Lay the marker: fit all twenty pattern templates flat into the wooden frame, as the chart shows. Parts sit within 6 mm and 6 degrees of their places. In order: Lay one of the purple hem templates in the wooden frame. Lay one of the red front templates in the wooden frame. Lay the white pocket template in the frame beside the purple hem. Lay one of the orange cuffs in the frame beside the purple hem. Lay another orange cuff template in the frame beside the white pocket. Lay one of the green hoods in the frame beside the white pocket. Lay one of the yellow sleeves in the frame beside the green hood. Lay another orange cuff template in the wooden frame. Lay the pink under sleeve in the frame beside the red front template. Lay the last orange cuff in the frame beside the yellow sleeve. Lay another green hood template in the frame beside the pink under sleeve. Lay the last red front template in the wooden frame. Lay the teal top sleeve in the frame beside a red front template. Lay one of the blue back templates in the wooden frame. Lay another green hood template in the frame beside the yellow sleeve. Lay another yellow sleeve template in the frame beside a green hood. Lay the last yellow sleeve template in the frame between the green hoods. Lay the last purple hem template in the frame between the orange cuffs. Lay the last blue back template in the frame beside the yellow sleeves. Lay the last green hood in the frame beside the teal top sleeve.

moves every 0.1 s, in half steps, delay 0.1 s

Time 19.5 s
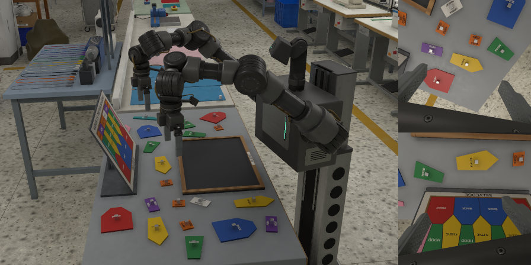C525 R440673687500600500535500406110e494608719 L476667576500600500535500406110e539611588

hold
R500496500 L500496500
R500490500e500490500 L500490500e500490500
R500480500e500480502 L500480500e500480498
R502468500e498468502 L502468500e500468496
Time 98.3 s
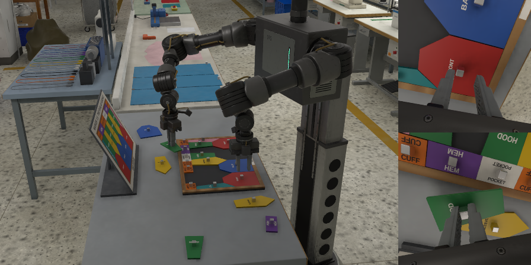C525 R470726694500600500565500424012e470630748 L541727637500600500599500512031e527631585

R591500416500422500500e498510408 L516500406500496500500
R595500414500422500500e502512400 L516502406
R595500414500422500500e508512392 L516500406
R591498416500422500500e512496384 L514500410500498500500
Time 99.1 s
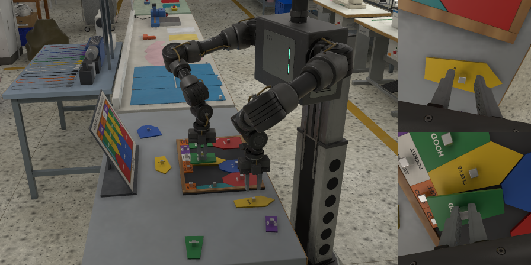C525 R502728666500600500600500506012e473631712 L547729605500600500599500515031e548628552

R508532494500492500500 L502510482
hold
R500500500
hold
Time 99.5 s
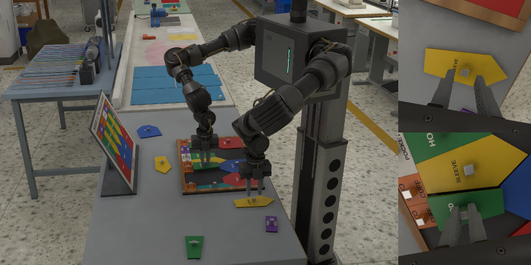C525 R503733665500600500600500510012e475635710 L547730603500600500599500516031e550628550

R500500500
R500502500 L500504502
R498508500 L500514502500498500500
R498512500 L500524502
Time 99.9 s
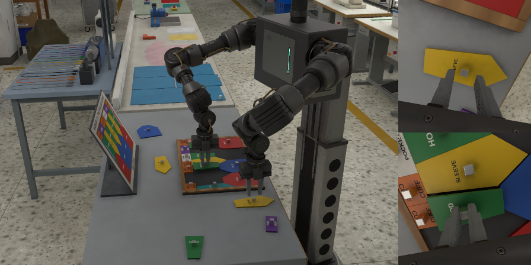C525 R502733665500600500600500509012e475635710 L547731603500600500599500516031e550629550

R500514500 L502530500
R502512500 L502528500
R502508502 L502522500
R502504504 L500514500500500500469
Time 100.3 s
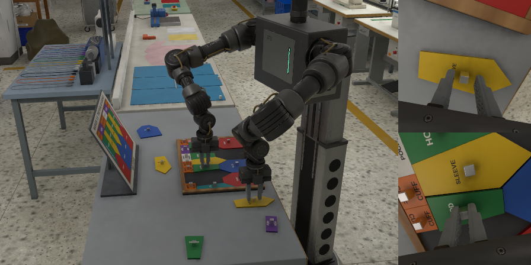C525 R503736665500600500600500509012e475637710 L547737603500600500599500517031e551634551

L500508500
R500502502500500500519
hold
L500500500
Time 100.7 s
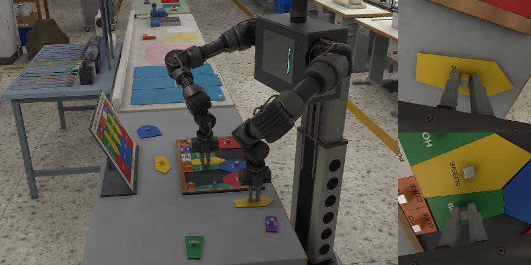C525 R503736665500600500600500509023e475637711 L547738603500600500599500516012e551634551

hold
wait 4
R500478500 L500480500
R498460500500498500500 L498460502
R488452504500488500500 L488446514
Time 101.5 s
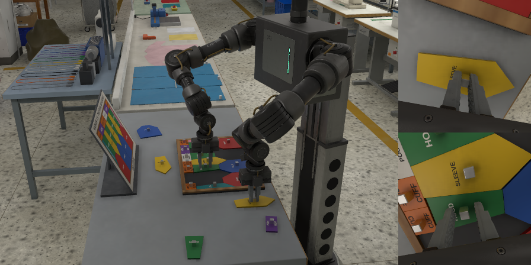C525 R502734665500600500600500509031e475635711 L547736603500600500599500517012e551632551

R476462508500472500500 L477448530500502500500
R452476515500450500500 L457460555
R432490521500430500500e483462530 L441474575498504500500e429478577
R418500525500416500500e483462534 L426488593e422488597
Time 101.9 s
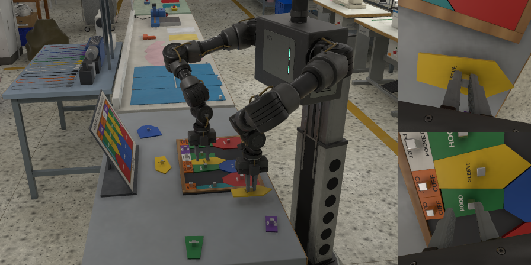C525 R496727667500600500595500532031e472628715 L541727610500600500599500516012e541626559

R410500526500408500500e485462532 L420496601500504500500e428492603
R408500526500404500500e487466530 L420500603500504500500e440504603
R406498524500402500500e490464524 L420498601500506502500e448502603
R408498524500402500500e494474522 L420498601e456504601
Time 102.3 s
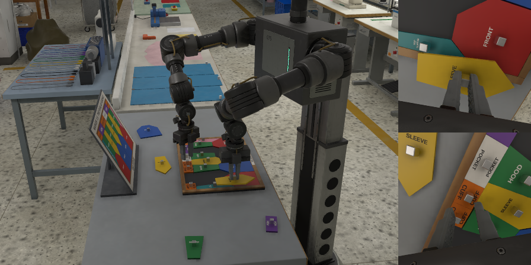C525 R479727672500600500559500581031e469621720 L526726629500600499599500513012e529626579

R410500524500404500500e496488524 L422500599502504502500e462500601
R420506523500414500500 L432504587502504500500e472504592
R432514521500424500500 L445510569
R448514515500444502500e500508502 L463526543
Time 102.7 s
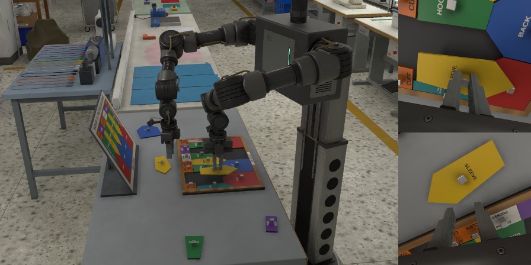C525 R462728676500600500502500600031e469619723 L512727647500600500600500510012e523627597

R464514507500462502500e502518508 L482540522
R484508502500480502500 L494532508
R494504502
hold
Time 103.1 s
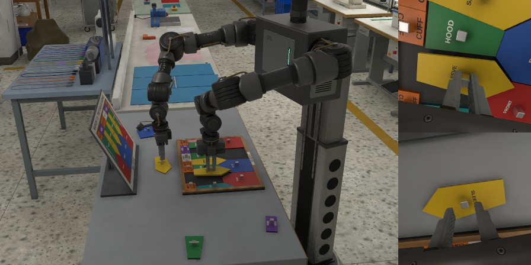C525 R456730678500600500478500598031e469621723 L508732651500600500600500510012e523631602

L502500500
hold
R500504500 L500502500
R502514498 L500506500
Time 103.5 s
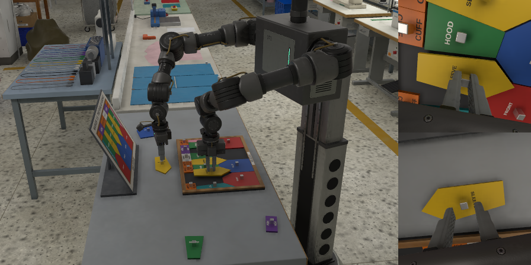C525 R456730678499600500478500598031e469621723 L508732652500600500600500510012e523631602

R502524498 L500510500
R502530500 L500514500
R500528500 L502512500
R500522500 L508510502
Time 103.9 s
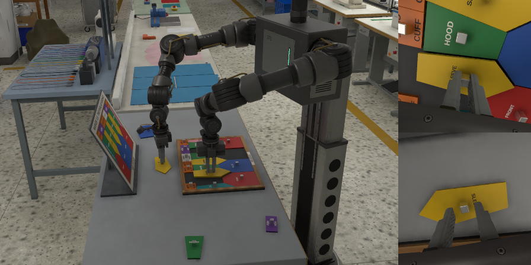C525 R456735678500600500478500598031e470625722 L508735652500600500600500510012e523633602

R502514500500500500469 L508506502
R502508500 L506502502
L502500502500500500519
hold
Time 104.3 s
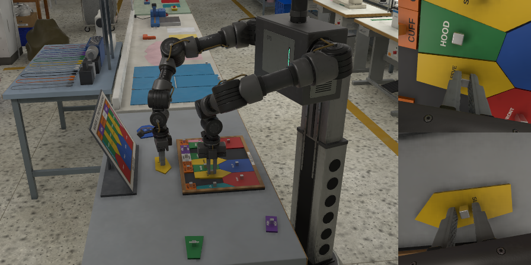C525 R456738678500600500478500598013e470627722 L509736652500600500600500510012e523633603

hold
hold
hold
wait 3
R500480500 L500480498
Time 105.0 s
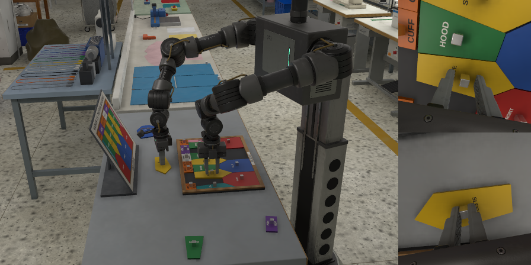C525 R456738678500600500478500598012e470627722 L509736652500600500600500510031e523633603

R502460502500498500500 L502460496
R508444504498492500500 L510452484500494500500
R522448512500482498500 L523462468500484500500
R538458523500468500500e491472536 L537478437500470500500
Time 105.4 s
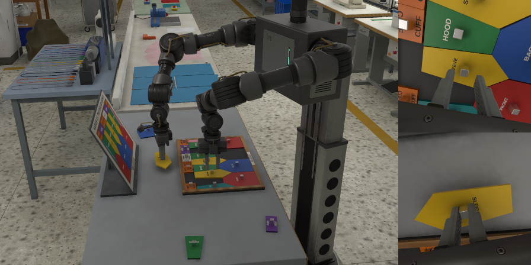C525 R458729679500600500473500596012e469620725 L511728649500600500599500514031e523628598

R553474531500456500500e493484542 L552492413500460500500
R563490535500446500500e495490542 L562500393500452500500
R567496539500440498500e497492536 L568500385500446500500
R573498543502438498500e499506540 L570500379500444498500
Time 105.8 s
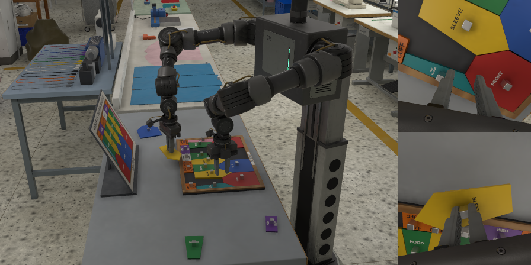C525 R469726686499600500442500582012e468617733 L522727630499600500590501543031e530629577

R573500543500440500500e501514540 L572500379500444498500
R573500543500440500500 L572502379498444498500
R571500541500438500500 L572500381498446500500
R569500541500438498500 L570500383500446500500
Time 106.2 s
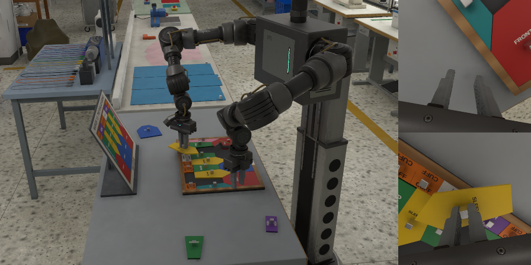C525 R483726694499600500414500552012e468619740 L536727607500600500568500573031e546629555

R571502543500438498500e505522530 L572500381500444500500
R571500541500440500500e506526528 L570500381500444500500
R571500543500440500500 L570500381500446500500
R561504537500448500500 L562506395500452500500
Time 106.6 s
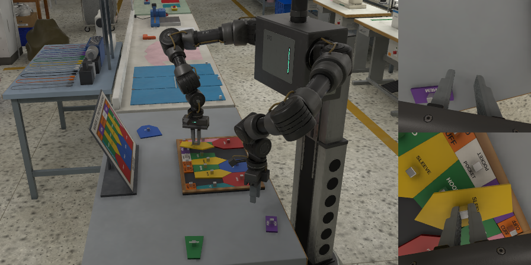C525 R497726702500600499401500512012e468622745 L549727584500600500536500593031e570626535

R548512529502460500500e506530512 L554512411500460500500e601488454
R532528519502474500500e510548516 L539516433500468500500e575492471
R516542512502486498500 L525514454500478500500e552498483
R506534506500494500500 L512508478
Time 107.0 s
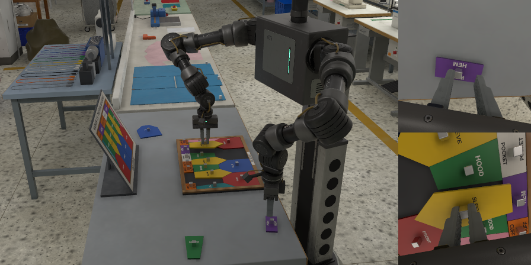C525 R504731706500600500400500492012e470630748 L558730570500600500514500599031e587625528

hold
L500500498
hold
hold
R498504502 L500510502500498500500
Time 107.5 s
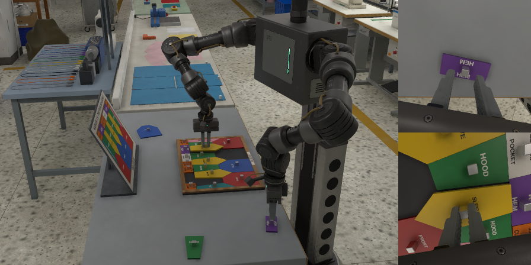C525 R504733706499600500400499491012e471632748 L558730568500600500513500599031e589625528

R498508502 L500520502
R498512502 L502530502500498500500
R500512500 L502530502
R500512500 L502526500
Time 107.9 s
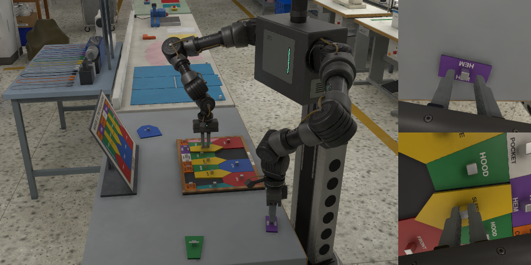C525 R504734707500600500400500491012e471633748 L559734569500600500511500599031e588628529

R500508500 L500518500500500500469
R500504502 L500510500
R500502502500500498519 L500506500
hold
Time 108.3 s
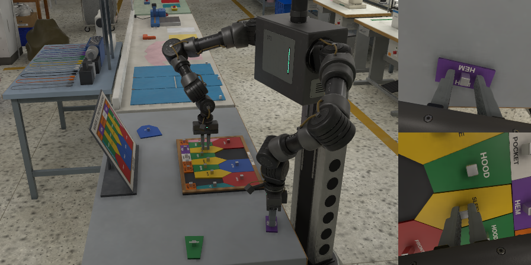C525 R504736707500600500400500491012e471634749 L559738569500600500511500599018e588630529

R500500500500500500500
hold
hold
hold
